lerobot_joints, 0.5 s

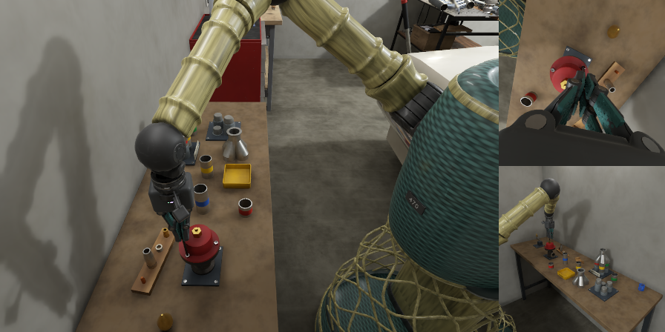R joints 131 21 44 99 -52 -62 146, 750 -66 200, 0 0 -100, 100 -8 0, 4. Torso joints 589. Camera 688 374 735, -17 -75 -64, -98 22 0
{"j1.pos": 130.9, "j2.pos": 21.3, "j3.pos": 43.6, "j4.pos": 99.0, "j5.pos": -51.9, "j6.pos": -61.9, "j7.pos": 146.4, "grip.pos": 4, "t1.pos": 589.0}

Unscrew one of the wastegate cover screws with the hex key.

{"j1.pos": 131.2, "j2.pos": 20.8, "j3.pos": 43.0, "j4.pos": 99.3, "j5.pos": -51.9, "j6.pos": -61.3, "j7.pos": 148.4, "grip.pos": 0, "t1.pos": 588.3}
